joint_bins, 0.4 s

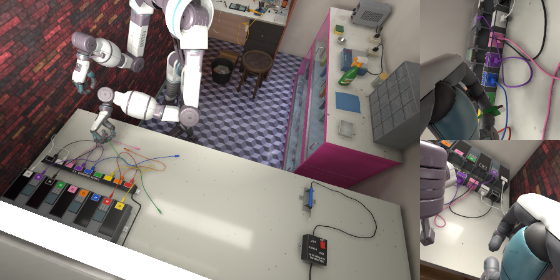R joints 25 5 -17 128 11 -107 5, 548 -54 199, 0 -1 -100, 94 34 0, 2, tips 24 42 133, 27 75 135, 9 54 93. L joints 32 27 -44 110 -20 -99 23, 637 223 78, 7 67 -74, -100 1 -8, 0, tips 24 -47 132, 27 -70 134, 9 -56 78. Torso joints 568. Base. Camera 647 985 1102, -37 -34 -86, -73 68 5

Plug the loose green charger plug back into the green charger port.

128 128 128 128 128 128 128 4 128 128 128 128 128 128 128 128 128 124 126 136 126 136 132 135 0 128 128 128 128 128 128 128 128 128 128 128 128 128
